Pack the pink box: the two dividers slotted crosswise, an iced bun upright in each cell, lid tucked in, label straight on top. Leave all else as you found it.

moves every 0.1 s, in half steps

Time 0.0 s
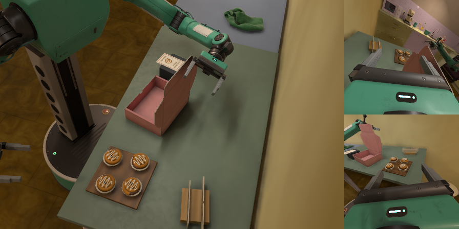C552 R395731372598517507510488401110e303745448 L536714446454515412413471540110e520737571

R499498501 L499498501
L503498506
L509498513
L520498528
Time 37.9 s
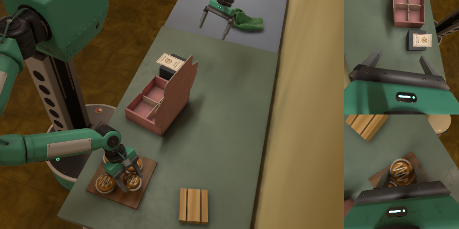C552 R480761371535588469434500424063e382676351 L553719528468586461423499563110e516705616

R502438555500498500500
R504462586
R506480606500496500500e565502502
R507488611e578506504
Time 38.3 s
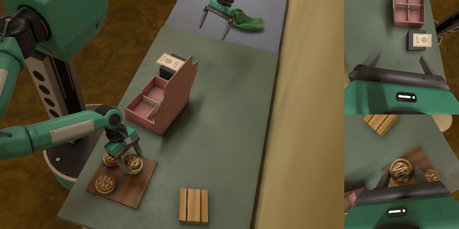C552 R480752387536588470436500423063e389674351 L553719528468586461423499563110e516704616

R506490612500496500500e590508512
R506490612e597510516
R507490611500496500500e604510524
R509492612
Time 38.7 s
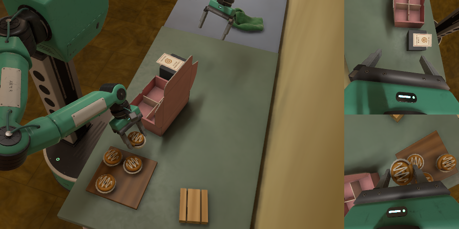C552 R482750410537588470437500422063e408676354 L554719528468586461423499563110e516705616

R514494612500496500500
R518496611501496501500e614520547
R526496607501496501500e614514555
R531498604500496500500e611516564
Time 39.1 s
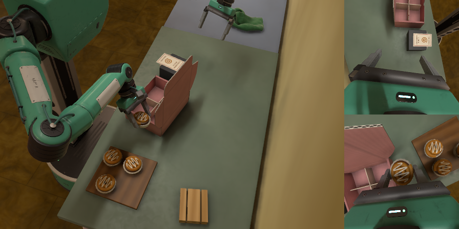C552 R485750430537588471439500421063e431680364 L554719528468586461423499563110e516705616

R543502602501494499500e602524572
R550506598501494499500e593522574
R559510590500492500500e585518577
R568512582500492500500e574516574
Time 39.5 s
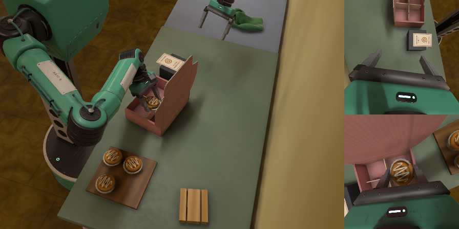C552 R496751453539588473443500418063e452684380 L554719528468586461423499563110e516704616

R574514576501492499500e562516570
R574514571501494499500e555514569
R567512561501494499500
R556510549501494499500
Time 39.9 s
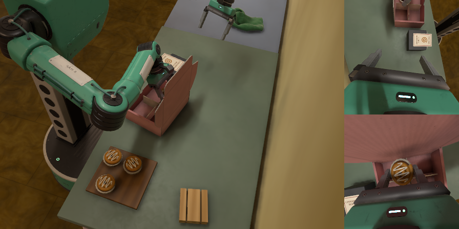C552 R511754469539588475447500415063e464687394 L554719528468586461423499563110e516705616

R538506535
R522502521
R508500509499498499500
hold
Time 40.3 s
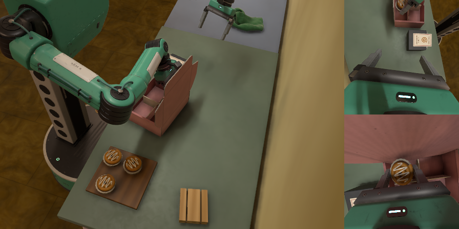C552 R517755474540588476448500415063e467688400 L554719528468586461423500563110e516705616

hold
hold
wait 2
R496498496
hold
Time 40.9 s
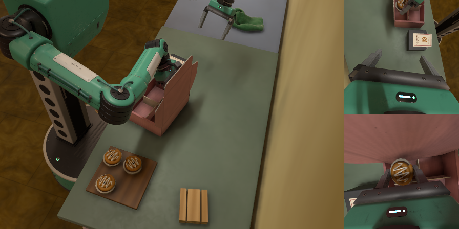C552 R517755474540588476449500414063e467688400 L554719528468586461423500563110e516705616

hold
hold
R496506498
R494518497
R494538497501500501500
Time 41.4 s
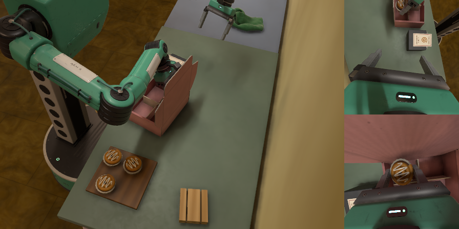C552 R517757474541588476449500414063e467689400 L554719528468586461423500563110e516705616

R496552498
R494560500e497530508
R497560500e498528510
R496550501
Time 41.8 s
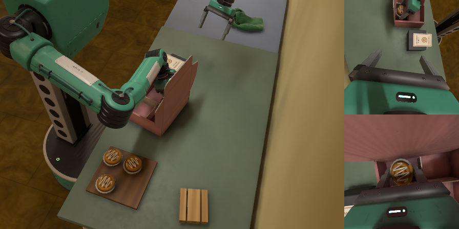C552 R517769473540589476449500414063e466695401 L554719528468586461423500563110e516705616

R497538500
R496524498
R497516497
hold
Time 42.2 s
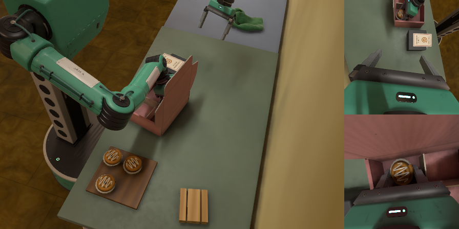C552 R517776473540589476449500414063e465699402 L554719528468586461423500563110e516705616

R497500500500500500514
hold
hold
hold
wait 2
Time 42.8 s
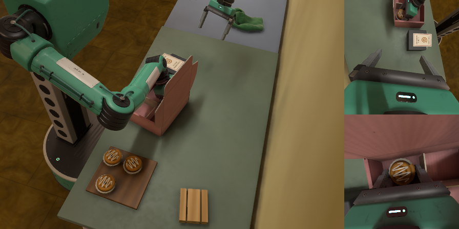C552 R517776473540589476449500414077e465699402 L554719528468586461423500563110e516705616

R497488500
R499476499
R499456499
R499440499500500500503
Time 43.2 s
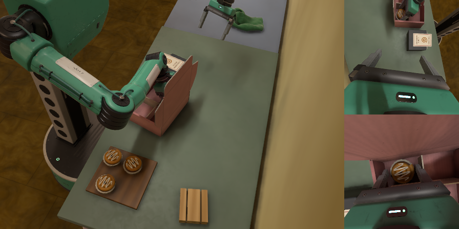C552 R517771473540589476449500414077e465697401 L554719528468586461423500563110e516705616

R499426501
R494422497500500500503e505454487
R478428485e495452474
R457442466
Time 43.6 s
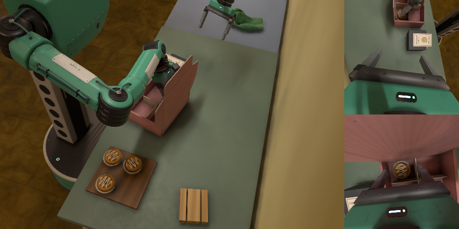C552 R514755471540589476449500414083e466688398 L554719528468586461423500563110e516705616

R438468445
R428490428
R431500414
R441500407e424486418
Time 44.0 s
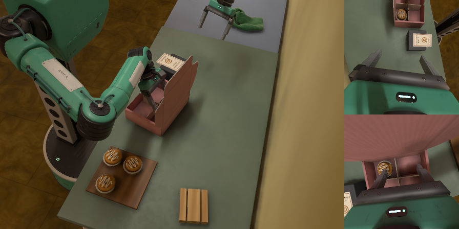C552 R501753456540589476449500414083e455685383 L554719528468586461423500563110e516705616

R448500403e417480419
R453498399e409476423
R454500398500500500500e401480428
R457498398e395480434
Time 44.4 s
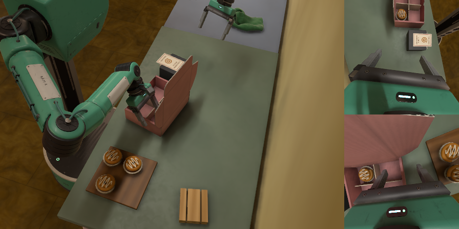C552 R492753435540589477449500414083e436681367 L554719528468586461423500563110e516705616

R459498397e390478441
R460498398e387482449
R460498398e381482455
R461498397e382482464
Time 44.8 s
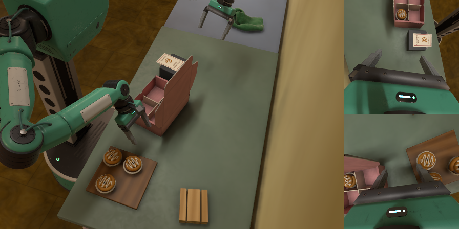C552 R484753414540589477449500414083e412677355 L554719528468586461423500563110e516705616

R461498397e386482475
R461502402499500499500e390486482
R470518424e420496490
R479532448
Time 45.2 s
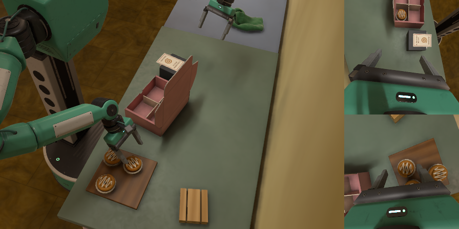C552 R478755396540588477449500414083e390674351 L553718528468586461423500563110e516705616

R488536475
R496526493
R499514501
hold
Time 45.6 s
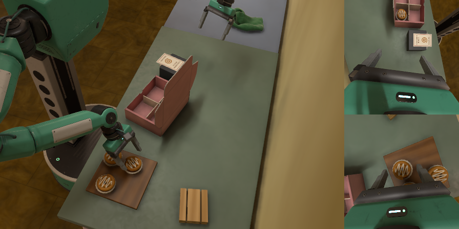C552 R477760393540588476449500414083e388676351 L554719528468586461423499563110e516704616

hold
hold
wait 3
R500498503
hold
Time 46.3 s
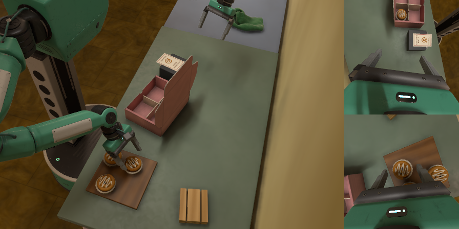C552 R477760394540588476449500414083e388676351 L553719528468586461423500563110e516704616

hold
hold
R500506500
R503516500500502500500
